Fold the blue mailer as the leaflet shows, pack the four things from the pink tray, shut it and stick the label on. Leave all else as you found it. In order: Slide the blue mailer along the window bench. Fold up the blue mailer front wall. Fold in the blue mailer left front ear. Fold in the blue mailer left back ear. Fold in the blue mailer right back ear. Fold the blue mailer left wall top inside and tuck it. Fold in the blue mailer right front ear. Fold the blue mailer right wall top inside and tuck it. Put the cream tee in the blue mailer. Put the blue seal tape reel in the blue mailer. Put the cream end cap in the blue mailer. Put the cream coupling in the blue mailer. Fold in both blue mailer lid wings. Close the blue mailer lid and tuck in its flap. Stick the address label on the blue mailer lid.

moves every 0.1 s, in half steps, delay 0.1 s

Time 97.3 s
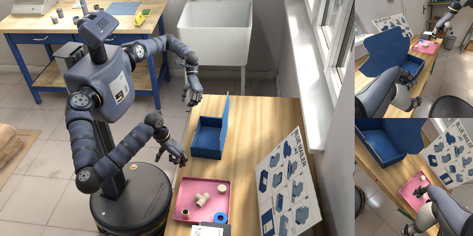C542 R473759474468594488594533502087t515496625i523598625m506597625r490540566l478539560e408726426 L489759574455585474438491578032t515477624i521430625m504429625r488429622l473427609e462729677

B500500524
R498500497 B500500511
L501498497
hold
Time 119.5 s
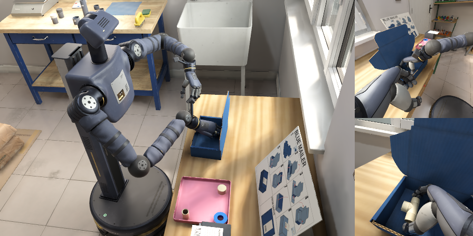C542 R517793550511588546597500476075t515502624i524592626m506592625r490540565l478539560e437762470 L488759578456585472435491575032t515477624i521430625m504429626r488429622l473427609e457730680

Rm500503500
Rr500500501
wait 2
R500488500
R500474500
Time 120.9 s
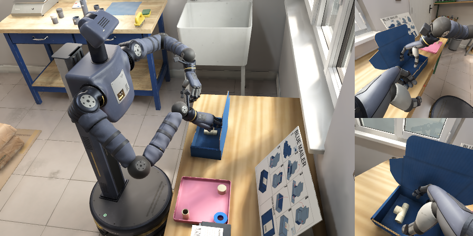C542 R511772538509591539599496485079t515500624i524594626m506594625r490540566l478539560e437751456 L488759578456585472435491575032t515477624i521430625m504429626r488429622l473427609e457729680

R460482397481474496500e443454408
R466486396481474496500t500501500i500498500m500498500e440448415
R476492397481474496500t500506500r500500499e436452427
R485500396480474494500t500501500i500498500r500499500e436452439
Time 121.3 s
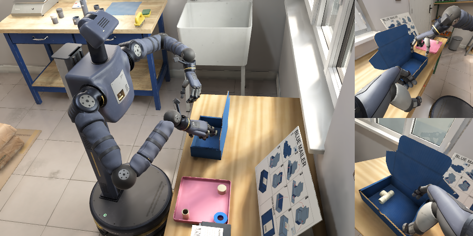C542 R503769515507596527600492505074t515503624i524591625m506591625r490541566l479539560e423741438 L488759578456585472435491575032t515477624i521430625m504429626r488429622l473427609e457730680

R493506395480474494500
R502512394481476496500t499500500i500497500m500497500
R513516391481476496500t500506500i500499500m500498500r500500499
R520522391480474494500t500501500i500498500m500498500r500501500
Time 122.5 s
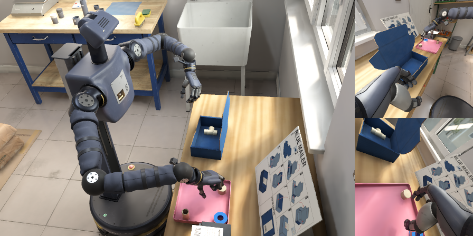C542 R512781442515598488579496561054t515514624i524583625m506583625r490541565l479539559e410730427 L488759578456585472435491575032t515477624i521430625m504429626r488429622l473427609e457729680

R512512437488484496500i500501500m500501500r500500501l500500501
R503504479494494499500
hold
hold
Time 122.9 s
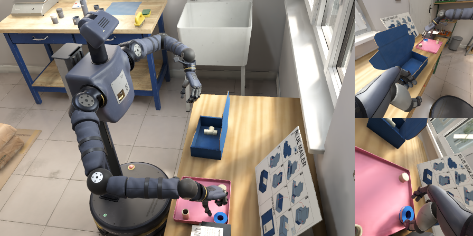C542 R514784431518597482573499569058t515511624i524584625m506584625r490540566l479539560e412730428 L488759578456585472435491575032t515477624i521430625m504429625r488429622l473427609e457729680

hold
hold
R500510500t500499500
R501520502
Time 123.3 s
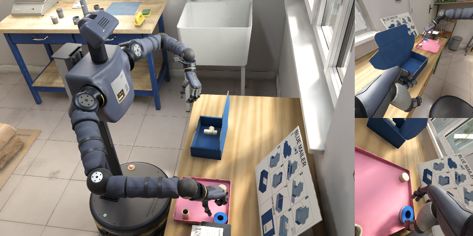C542 R514784431518597482573500569058t515511624i524584625m506584625r490540566l479539560e412731428 L488759578456585472435491575032t515477624i521430625m504429625r488429622l473427609e457729680

R501532502e502506503
R501538502
R498534501
R500526500t500501500
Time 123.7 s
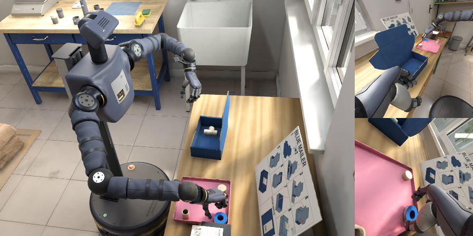C542 R514791431518597482573500568059t515510624i524584625m506584625r490540566l479539560e412733429 L488759578456585472435491575032t515477624i521430625m504429626r488429622l473427609e457730680

R502516496t500506500i500497500m500498500r500500499l500500499
R504508495t500503500m500497500r499500500l501500500
R506502494t500504500m500498500
R506500494t500499500m500499500l500500501
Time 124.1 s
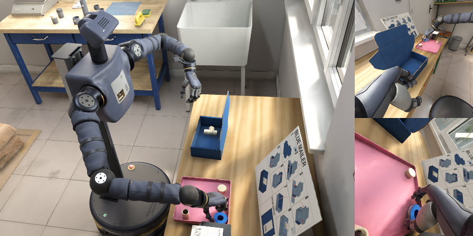C542 R515794430518597481573500569053t515513624i524581625m506582625r490540566l479539559e414734430 L488759578456585472435491575032t515477624i521430625m504429626r488429622l473427609e457730680

R504500495t500499500
Rt500499500r501500500
hold
hold
Rt500505500i500498500m500498500r500500499l500500499
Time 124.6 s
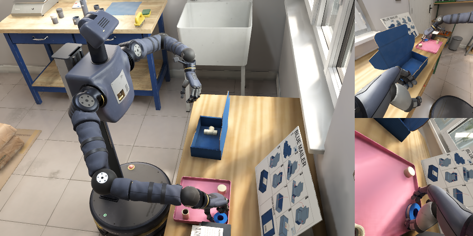C542 R515794430518597482573500569053t515513624i524581625m506581625r490540566l479539560e414734430 L488759578456585472435491575032t515477624i521430625m504429626r488429622l473427609e457730680

Rt500503500i500497500m500497500r499500500
Rt500503500i500498500m500498500
Rt500508499i500496499m500496499r500500498l501500499
Rt500502500i500499500m500499500r501500500l501500500
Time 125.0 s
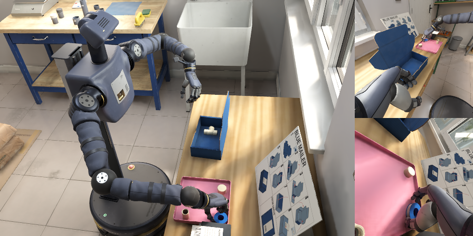C542 R515794430518597481573500569045t515518624i524578625m506578625r490540565l478539559e414734430 L488759578456585472435491575032t515477624i521430625m504429626r488429622l473427609e457730680

Rt500498500r500500501
R494500509l500500501
R488500518m500499500
R482500524
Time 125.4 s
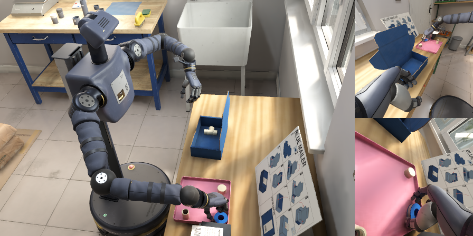C542 R514794431518597481573500569047t515516624i524577625m506578625r490540566l479539560e413734430 L488759578456585472435491575032t515477624i521430625m504429626r488429622l473427609e457730680

R482500524
R487500520
R492500513t500497500i500503500m500503500
R494500506
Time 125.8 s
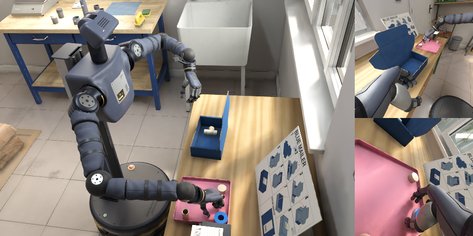C542 R511794436518597481573500569048t515515624i524578625m506578625r490540566l479539560e409734428 L488759578456585472435491575032t515477624i521430625m504429625r488429622l473427609e457730680

Rt500497500i500503500m500503500
hold
R502500499501500502500t500497500i500503500m500503500
R505500497505500504500i500502500
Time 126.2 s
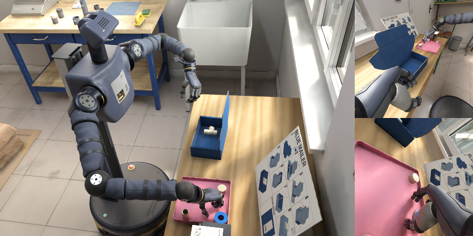C542 R511794436517597482573500568054t515512624i524581625m506581625r490540566l479539560e409734428 L488759578456585472435491575032t515477624i521430625m504429626r488429622l473427609e457730680

R507498493509498511500t500496500i500503500m500503500
R507498488514498515500m500502500
R510498486518498517500t500497500i500503500m500503500
R510500486519498519500
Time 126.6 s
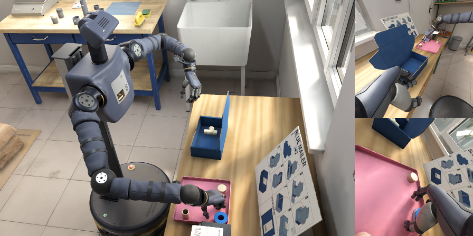C542 R512794434508599492572500569061t515509624i524585625m506585625r490540566l479539560e417734431 L488759578456585472435491575032t515477624i521430625m504429625r488429622l473427609e457730680

R511500488516498518500i500502500
R506500494509498511500
hold
hold
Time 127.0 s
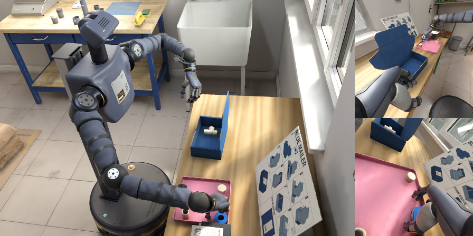C542 R513794433500600500571500570064t515508624i524586625m506586625r490540566l479539560e424734435 L488759578456585472435491575032t515477624i521430625m504429625r488429622l473427609e457730680

Rt500502500i500497500m500498500
Rt501505500i500498500r500500499
Rt500502500i500498500m500498500r501500500
Rt500505500i500498500m500498500r500500499
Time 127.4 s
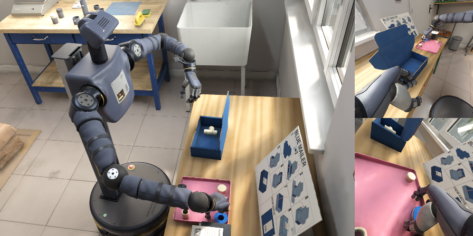C542 R513794433500600500571500570056t515512624i524583625m506583625r490540566l479539560e424734434 L488759578456585472435491575032t515477624i521430625m504429626r488429622l473427609e457730680

R500500500t500502500i500497500m500497500r500501500
Rt500504500i500498500m500498500r499500500
Ri500497500m500497500
Ri500499500m500499500
Rt500507500i500496500m500496500r500500498l500500499
Rt500501500i500499500m500499500r501500500l501500500
Rt500506499i500496499m500496499r501500499l500500499
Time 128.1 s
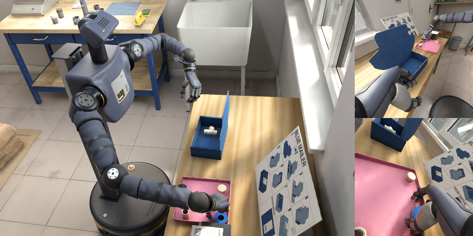C542 R513794433500600500571500570045t515518624i524578625m506579625r490540565l479539559e424734435 L488759578456585472435491575032t515477624i521430625m504429626r488429622l473427609e457730680

Rt500497500i500499500m500499500r500500501l500500501
Rt500500501i500497500m500497500
Rt500502500i500499500m500499500l501500500
Rt500501500i500498500m500498500
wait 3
R502482499498494497500t500501500
